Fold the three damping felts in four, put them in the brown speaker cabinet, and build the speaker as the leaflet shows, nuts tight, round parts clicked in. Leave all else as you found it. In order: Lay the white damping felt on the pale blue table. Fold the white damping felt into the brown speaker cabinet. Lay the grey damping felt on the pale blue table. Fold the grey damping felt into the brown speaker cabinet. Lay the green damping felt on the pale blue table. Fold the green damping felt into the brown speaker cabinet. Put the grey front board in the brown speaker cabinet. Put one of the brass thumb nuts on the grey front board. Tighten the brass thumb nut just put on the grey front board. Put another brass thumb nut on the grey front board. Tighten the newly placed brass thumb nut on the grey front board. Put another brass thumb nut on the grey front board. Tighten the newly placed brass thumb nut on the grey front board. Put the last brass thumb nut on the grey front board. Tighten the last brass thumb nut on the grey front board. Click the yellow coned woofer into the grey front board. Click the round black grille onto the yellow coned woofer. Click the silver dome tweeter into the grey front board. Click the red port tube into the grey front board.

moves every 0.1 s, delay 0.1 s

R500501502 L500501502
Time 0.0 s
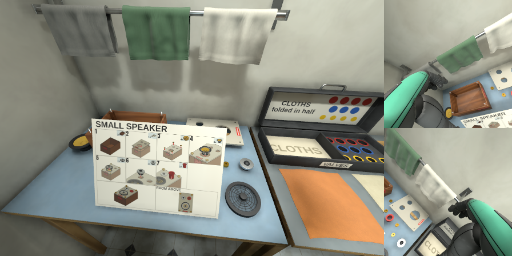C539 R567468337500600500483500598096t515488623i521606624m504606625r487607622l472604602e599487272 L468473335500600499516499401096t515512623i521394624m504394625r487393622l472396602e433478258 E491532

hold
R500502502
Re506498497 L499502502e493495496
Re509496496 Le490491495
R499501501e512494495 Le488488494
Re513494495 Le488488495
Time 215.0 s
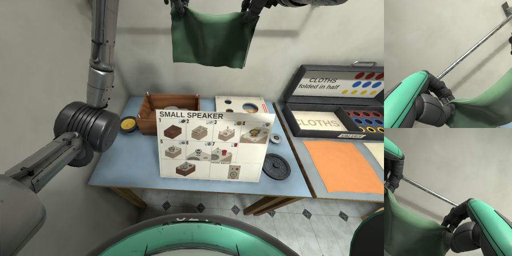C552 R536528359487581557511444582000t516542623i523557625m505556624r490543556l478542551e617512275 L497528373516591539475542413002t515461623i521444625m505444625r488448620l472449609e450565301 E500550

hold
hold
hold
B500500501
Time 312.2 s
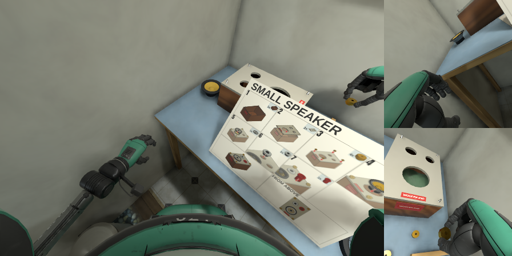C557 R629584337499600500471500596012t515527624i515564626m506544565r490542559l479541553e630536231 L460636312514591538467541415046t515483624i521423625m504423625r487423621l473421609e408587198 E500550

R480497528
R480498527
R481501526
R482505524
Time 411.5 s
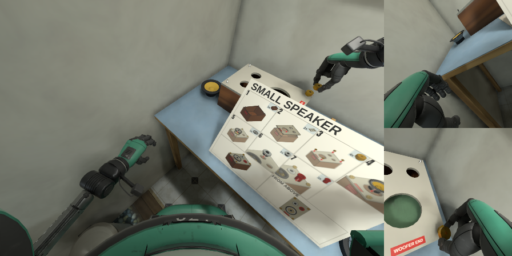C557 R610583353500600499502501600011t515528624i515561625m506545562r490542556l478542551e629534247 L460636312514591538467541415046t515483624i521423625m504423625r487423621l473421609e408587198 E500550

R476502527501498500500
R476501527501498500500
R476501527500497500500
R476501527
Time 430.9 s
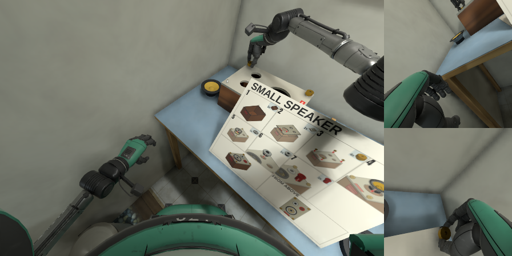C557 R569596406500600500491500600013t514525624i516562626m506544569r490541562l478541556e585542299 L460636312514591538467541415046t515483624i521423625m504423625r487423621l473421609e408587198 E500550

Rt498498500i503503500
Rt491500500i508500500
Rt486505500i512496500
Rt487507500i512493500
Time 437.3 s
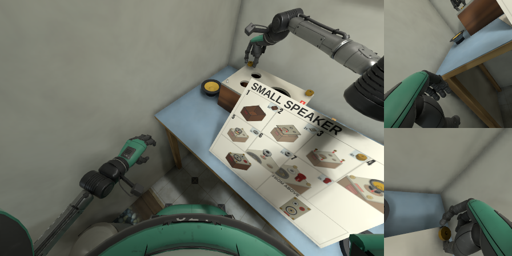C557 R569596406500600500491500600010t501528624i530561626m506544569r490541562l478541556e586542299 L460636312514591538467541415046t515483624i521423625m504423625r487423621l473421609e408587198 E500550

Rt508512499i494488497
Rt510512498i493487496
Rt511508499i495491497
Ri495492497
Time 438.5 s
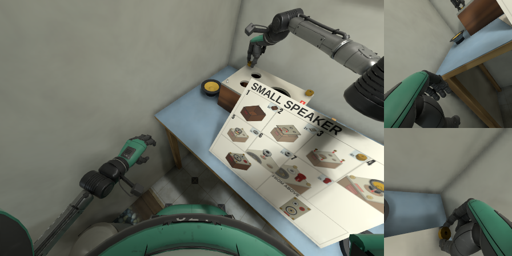C557 R569596406500600500491500600011t513527624i516561626m506544569r490541562l478541556e586542299 L460636312514591538467541415046t515483624i521423625m504423625r487423621l473421609e408587198 E500550

Rt501496500i499505500
Ri501505500
Rt495498500i505502500
Rt489502500i511498500
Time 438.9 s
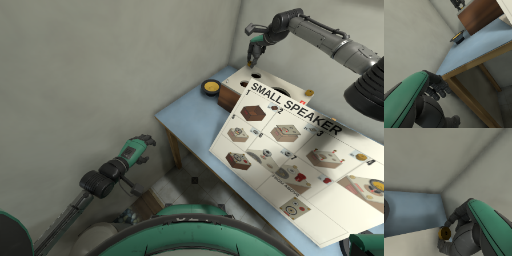C557 R568596406500600500491500600017t514524624i516565626m506544569r490541562l478541556e586542299 L460636312514591538467541415046t515483624i521423625m504423625r487423621l473421609e408587198 E500550

Rt486506500i513494500
Rt490508499i510493499
Rt498509499i503492499
Rt505511499i496490498
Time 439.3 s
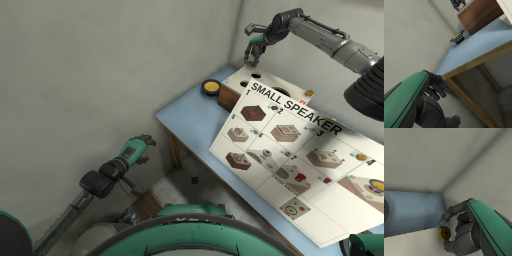C557 R569596406500600500491500600007t500530624i530559625m506544569r490541562l478541556e586542299 L460636312514591538467541415046t515483624i521423625m504423625r487423621l473421609e408587198 E500550

Rt509512499i493488497
Rt511508500i494491497
Rt511508499
R499501499i495492496
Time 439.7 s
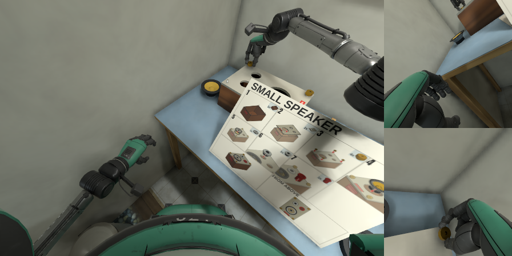C557 R569596406500600500491500600003t503532625i527556626m506544569r490541562l478541556e586542299 L460636312514591538467541415046t515483624i521423625m504423625r487423621l473421609e408587198 E500550

Rt511509498i494491496
Rt512509497i494491496
Rt513510497i494491496
Ri495490496
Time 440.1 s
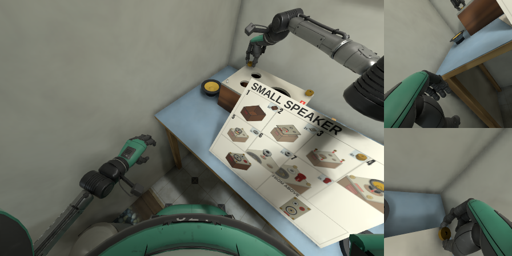C557 R569596406500600500491500600008t506529624i523559626m506544569r490541562l478541556e585542299 L460636312514591538467541415046t515483624i521423625m504423625r487423621l473421609e408587198 E500550

Rt511513497i495489496
Rt510514496
Rt504500499i497501499
Rt502498499i499504499
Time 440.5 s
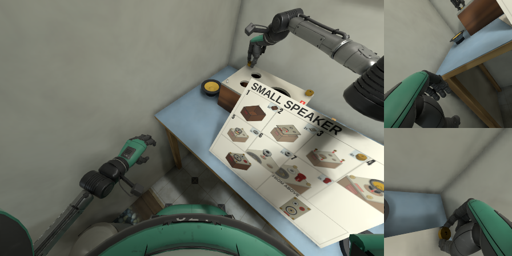C557 R569596406500600500491500600012t514526625i515561626m506544569r490541562l478541556e585542299 L460636312514591538467541415046t515483624i521423625m504423625r487423621l473421609e408587198 E500550

Rt501497500i500505500
Rt498498500i504503500
Rt492501500i509500500
Rt487505500i513495500
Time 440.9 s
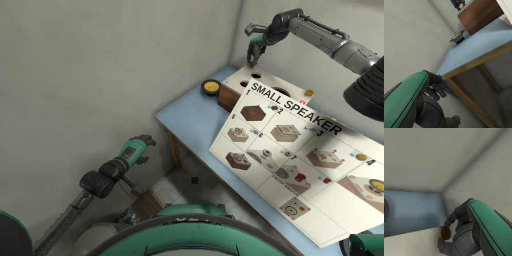C557 R569596406500600500491500600017t513523624i518566625m506544569r490541562l478541556e585542299 L460636312514591538467541415046t515483624i521423625m504423625r487423621l473421609e408587198 E500550

Rt487507500i512493500
Rt494508500i506493500
Rt502510499i498491498
Rt508512499i493488497
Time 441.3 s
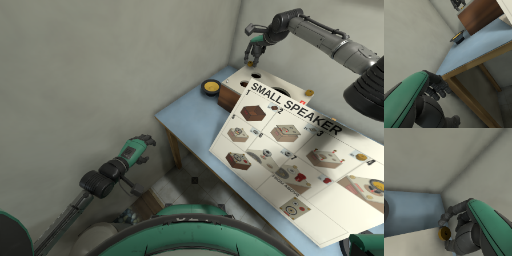C557 R569596406500600500491500600005t500531624i531558626m506544569r490541562l478541556e585542299 L460636312514591538467541415046t515483624i521423625m504423625r487423621l473421609e408587198 E500550

Rt510512498i493488496
Rt511508499i495491497
Ri495491497
Rt511508498i494491496
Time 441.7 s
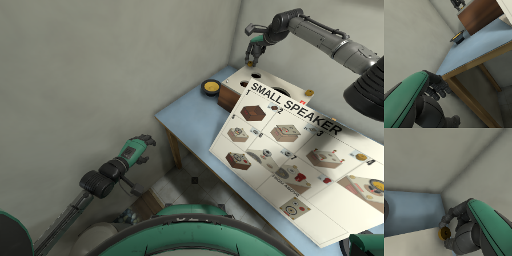C557 R569596406500600500491500600004t503532624i528556626m506544569r490541562l478541556e585542299 L460636312514591538467541415046t515483624i521423625m504423625r487423621l473421609e408587198 E500550

Rt512509498i494491496
Rt513510497i494491496
Rt513511497i494490496
hold
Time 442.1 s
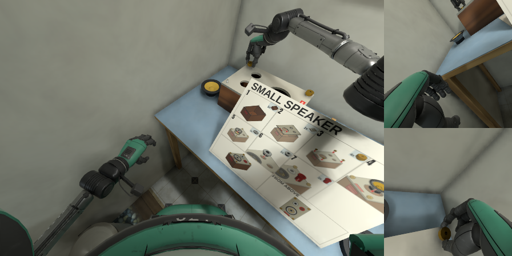C557 R569596406500600500491500600009t507528624i522559626m506544569r490541562l478541556e585542299 L460636312514591538467541415046t515483624i521423625m504423625r487423621l473421609e408587198 E500550

Rt511514496i497489496
hold
Rt504499499i498503499
Rt502497500i498505500
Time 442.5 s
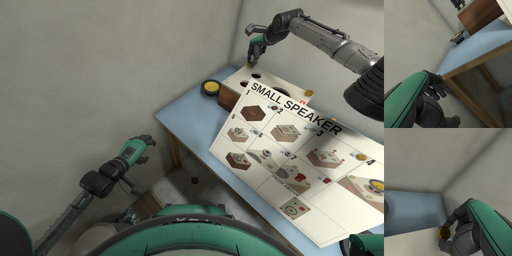C557 R569596406500600500491500600012t514526625i517562626m506544569r490541562l478541556e585542299 L460636312514591538467541415046t515483624i521423625m504423625r487423621l473421609e408587198 E500550

Rt500497500i501504500
Rt494499500i506501500
Rt488503500i511497500
Rt486507500i513494500
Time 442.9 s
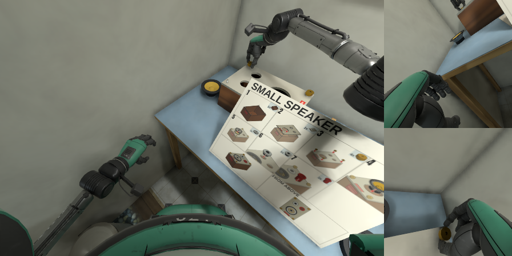C557 R569596406500600500491500600017t511523624i520565626m506544569r490541562l478541556e585542299 L460636312514591538467541415046t515483624i521423625m504423625r487423621l473421609e408587198 E500550

Rt491508500i509493500
Rt499509500i501491499
Rt507511499i495489497
Rt510513498i492487496
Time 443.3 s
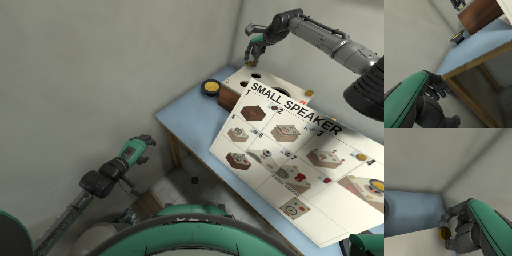C557 R569596406500600500491500600004t500532625i530556626m506544569r490541562l478541556e585542299 L460636312514591538467541415046t515483624i521423625m504423625r487423621l473421609e408587198 E500550

Rt511509499i494491497
Rt512508499
Ri495491496
Rt512510498i494491496
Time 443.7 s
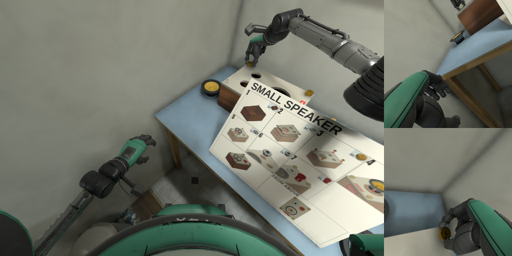C557 R569596406500600500491500600005t503530625i527557626m506544569r490541562l478541556e585542299 L460636312514591538467541415046t515483624i521423625m504423625r487423621l473421609e408587198 E500550

Rt512510497i494491496
Rt511511496i494490495
Rt511512496i495489495
Ri496488496
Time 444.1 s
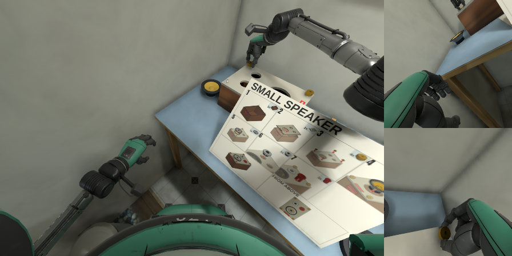C557 R569596406500600500491500600010t510528625i520560626m506544569r490541562l478541556e585542299 L460636312514591538467541415046t515483624i521423625m504423625r487423621l473421609e408587198 E500550

Rt508514496i498488496
Rt502500500i498501500
Rt501497500i500504500
Rt500496500i500505500
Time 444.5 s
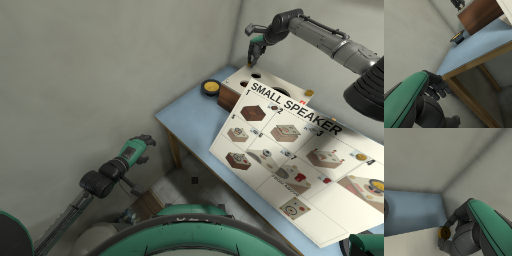C557 R569596406500600500491500600012t515527625i515562626m506544569r490541562l478541556e585542299 L460636312514591538467541415046t515483624i521423625m504423625r487423621l473421609e408587198 E500550

Rt496498500i504503500
Rt490501500i509499500
Rt486505500i513495500
Rt488507499i512493499
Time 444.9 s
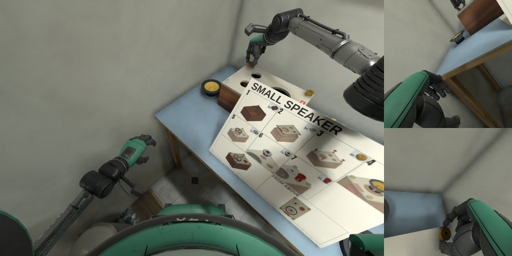C557 R569596406500600500491500600016t508524625i523565626m506544569r490541562l478541556e585542299 L460636312514591538467541415046t515483624i521423625m504423625r487423621l473421609e408587198 E500550

Rt496509499i505492499
Rt504511499i497490498
Rt509512499i492488497
Rt511508500
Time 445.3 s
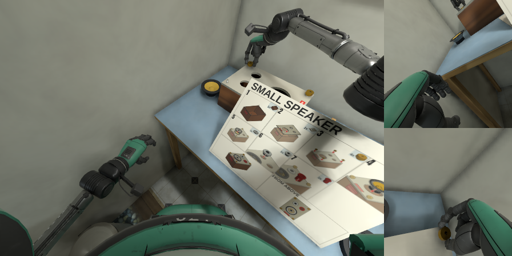C557 R569596406500600500491500600002t502533624i529555625m506544569r490541562l478541556e585542299 L460636312514591538467541415046t515483624i521423625m504423625r487423621l473421609e408587198 E500550

hold
Rt511508499i496492497
Rt511509498i495492496
Rt511509497i494491496
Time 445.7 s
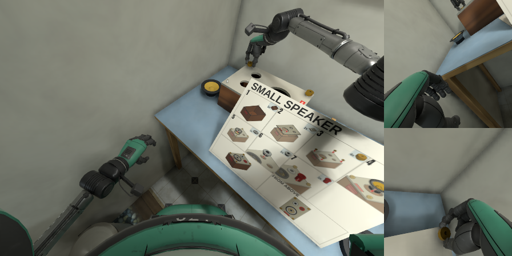C557 R569596406500600500491500600005t504531625i526557626m506544569r490541562l478541556e585542299 L460636312514591538467541415046t515483624i521423625m504423625r487423621l473421609e408587198 E500550

Rt512510497i494491496
Rt512511497i495490496
Rt511512496i496489496
Ri497489496
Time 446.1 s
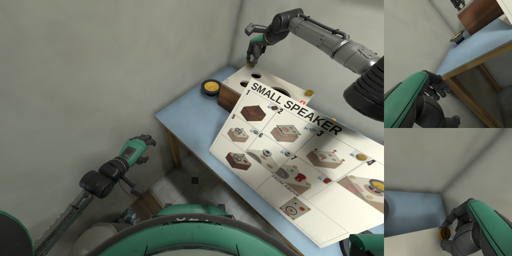C557 R569596406500600500491500600010t510528625i520560626m506544569r490541562l478541556e585542299 L460636312514591538467541415046t515483624i521423625m504423625r487423621l473421609e408587198 E500550

Rt504500500i496501500
Rt502498500i498504500
Rt501496500i499505500
Rt499498499i502504499
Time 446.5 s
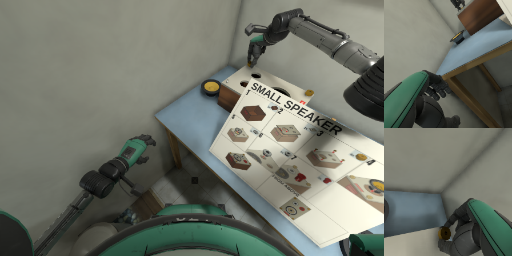C557 R569596406500600500491500600014t514525625i515563626m506544569r490541562l478541556e585542299 L460636312514591538467541415046t515483624i521423625m504423625r487423621l473421609e408587198 E500550

Rt493500500i508501500
Rt487504500i512497500
Rt487507500i513493500
Rt492508500i507493500
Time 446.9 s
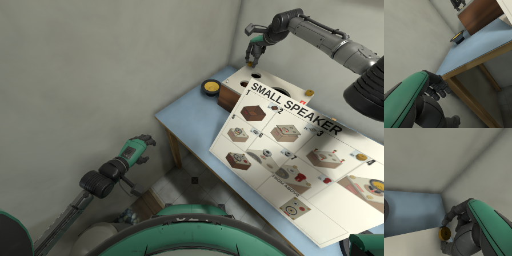C557 R569596406500600500491500600014t505525625i526564626m506544569r490541562l478541556e585542299 L460636312514591538467541415046t515483624i521423625m504423625r487423621l473421609e408587198 E500550

Rt501509500i500491499
Rt508512499i494488497
Rt510512498i493487496
Rt511508499i495491497
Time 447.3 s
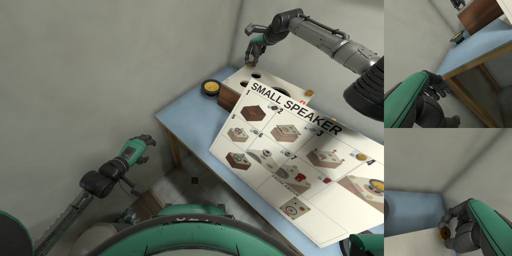C557 R569596406500600500491500600002t502533625i528555625m506544569r490541562l478541556e585542299 L460636312514591538467541415046t515483624i521423625m504423625r487423621l473421609e408587198 E500550

Ri495492497
Rt511508498i494492496
Rt512508498i494492496
Rt512509497i493491496
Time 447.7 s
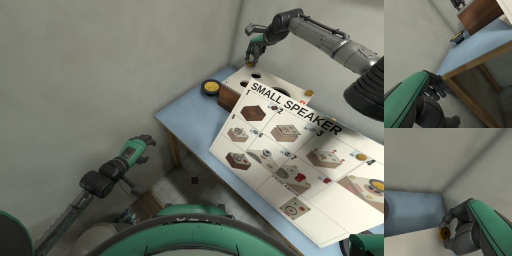C557 R569596406500600500491500600005t504531624i526557626m506544569r490541562l478541556e585542299 L460636312514591538467541415046t515483624i521423625m504423625r487423621l473421609e408587198 E500550

Rt512510497
Rt512512497i495490496
Rt511513496i497489496
hold
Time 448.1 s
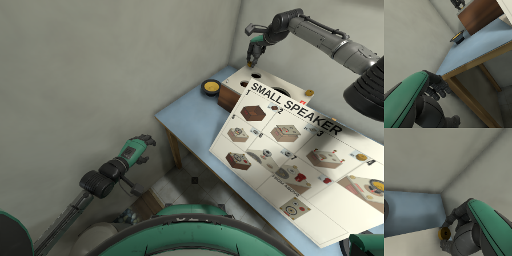C557 R569596406500600500491500600011t511527625i518560626m506544569r490541562l478541556e585542299 L460636312514591538467541415046t515483624i521423625m504423625r487423621l473421609e408587198 E500550

Rt504499499i498502499
R498500498t502497500i499505500
Rt500497500i500505500
Rt495499500i505502500
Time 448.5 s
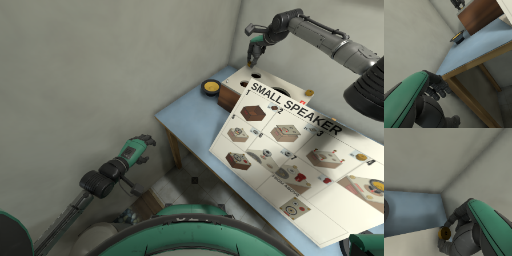C557 R568596406500600500491500600015t515524624i516564626m506544569r490541562l478541556e586542299 L460636312514591538467541415046t515483624i521423625m504423625r487423621l473421609e408587198 E500550

Rt489502500i510498500
Rt486506500i513494500
Rt490508500i510493500
Rt497509500i503492499
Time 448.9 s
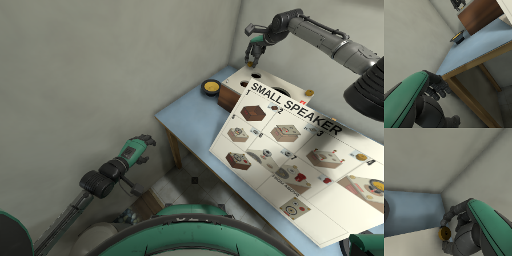C557 R569596406500600500491500600011t502527624i528562626m506544569r490541562l478541556e586542299 L460636312514591538467541415046t515483624i521423625m504423625r487423621l473421609e408587198 E500550

Rt505511499i496490498
Rt509512498i493488496
Rt511508499i494491497
hold
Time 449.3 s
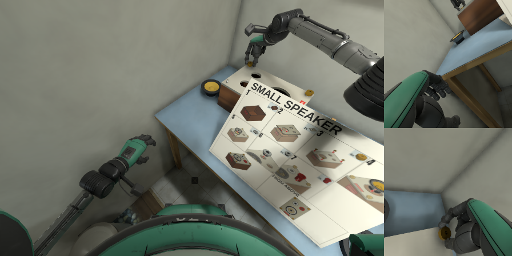C557 R569596406500600500491500600002t502533624i528556625m506544569r490541562l478541556e586542299 L460636312514591538467541415046t515483624i521423625m504423625r487423621l473421609e408587198 E500550

Rt511508499i495491497
Rt511509498i494491496
Rt512509497
Rt513510497i494491496
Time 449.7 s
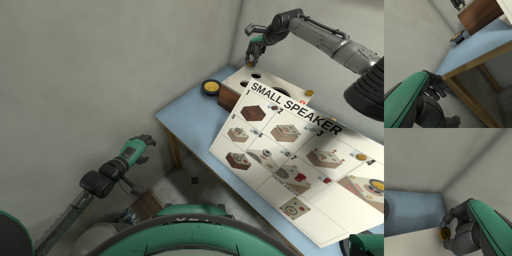C557 R569596406500600500491500600006t505530625i525558626m506544569r490541562l478541556e586542299 L460636312514591538467541415046t515483624i521423625m504423625r487423621l473421609e408587198 E500550

Ri495490496
Rt512513497i495489496
Rt510514496
Rt505500499i497501499
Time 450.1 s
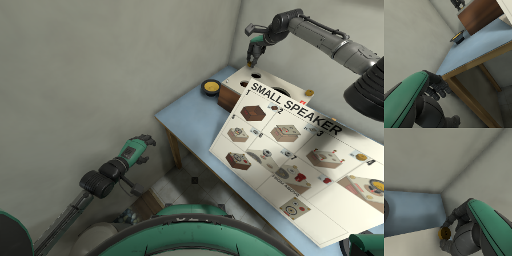C557 R569596406500600500491500600011t512527625i518561626m506544569r490541562l478541556e586542299 L460636312514591538467541415046t515483624i521423625m504423625r487423621l473421609e408587198 E500550

Rt503498499i499503499
Rt501497499i499504499
Rt497498500i503503500
Rt491500500i508500500
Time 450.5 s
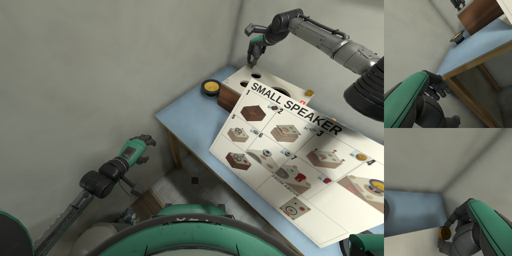C557 R569596406500600500491500600015t515525624i516564625m506544569r490541562l478541556e586542299 L460636312514591538467541415046t515483624i521423625m504423625r487423621l473421609e408587198 E500550

Rt487504500i513496500
Rt487507500i512493500
Rt494508500i506493500
Rt502510500i498490499
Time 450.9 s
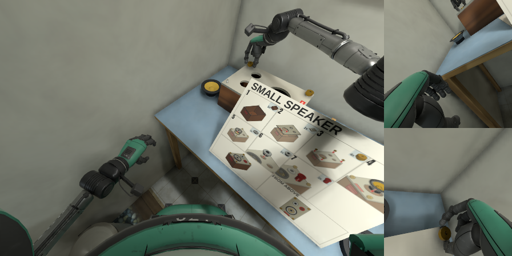C557 R569596406500600500491500600011t502527624i529562626m506544569r490541562l478541556e586542299 L460636312514591538467541415046t515483624i521423625m504423625r487423621l473421609e408587198 E500550

Rt509512499i494488497
Rt510512498i493488496
Rt511508499i494491497
hold
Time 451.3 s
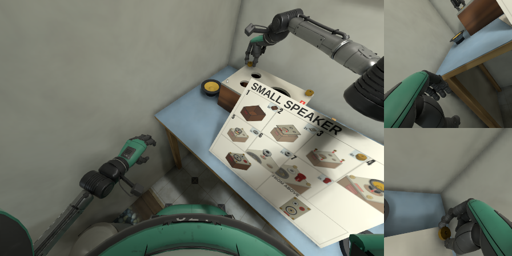C557 R569596406500600500491500600002t502533624i528556626m506544569r490541562l478541556e586542299 L460636312514591538467541415046t515483624i521423625m504423625r487423621l473421609e408587198 E500550

Rt511508498i494491496
Rt512509498
Rt513510497i494491495
Rt513511497i495490496
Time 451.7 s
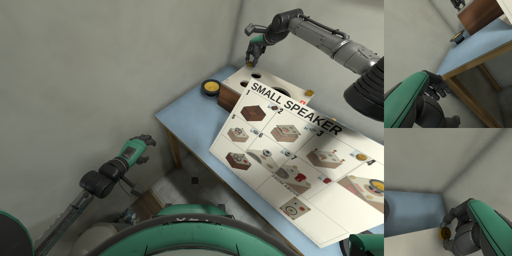C557 R569596406500600500491500600007t505529624i524558626m506544569r490541562l478541556e586542299 L460636312514591538467541415046t515483624i521423625m504423625r487423621l473421609e408587198 E500550

Rt512512497i495489496
Rt510513496i496488496
Rt509514496
Rt503499499i498502499
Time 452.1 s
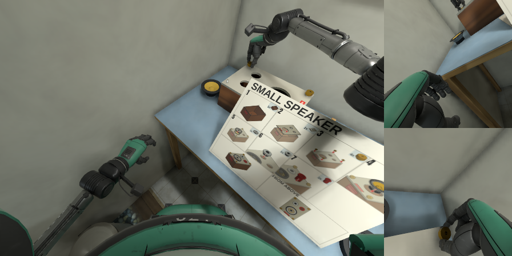C557 R569596406500600500491500600012t513527625i516562626m506544569r490541562l478541556e586542299 L460636312514591538467541415046t515483624i521423625m504423625r487423621l473421609e408587198 E500550

Rt502497500i500505500
Rt500497500i502504500
Rt494499500i506501500
Rt488503500i511497500
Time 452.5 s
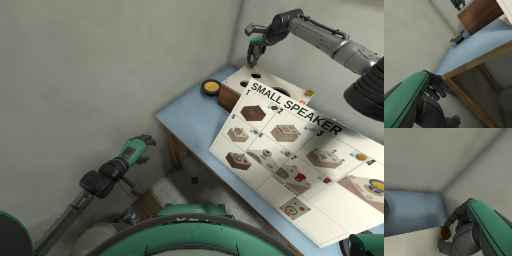C557 R569596406500600500491500600017t514524624i517566626m506544569r490541562l478541556e586542299 L460636312514591538467541415046t515483624i521423625m504423625r487423621l473421609e408587198 E500550

Rt486507500i513494500
Rt491508500i509493500
Rt499509500i501492499
Rt507511499i495489497
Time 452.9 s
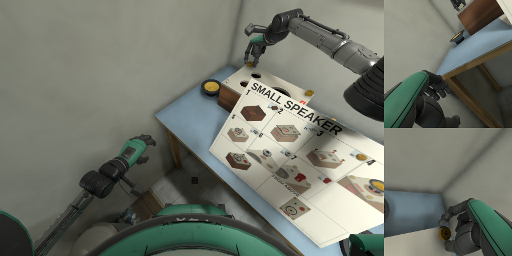C557 R569596406500600500491500600007t500530625i531559626m506544569r490541562l478541556e586542299 L460636312514591538467541415046t515483624i521423625m504423625r487423621l473421609e408587198 E500550

Rt510512498i493487496
Rt511508499i494490497
Rt511508499
Rt511509498i494491496
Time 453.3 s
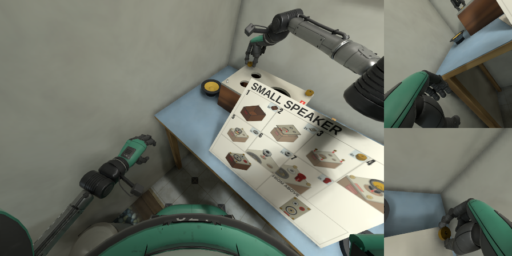C557 R569596406500600500491500600004t503531625i527557626m506544569r490541562l478541556e586542299 L460636312514591538467541415046t515483624i521423625m504423625r487423621l473421609e408587198 E500550

Rt511509498
Rt512510497i494491495
Rt513511497i494490496
Rt513512497
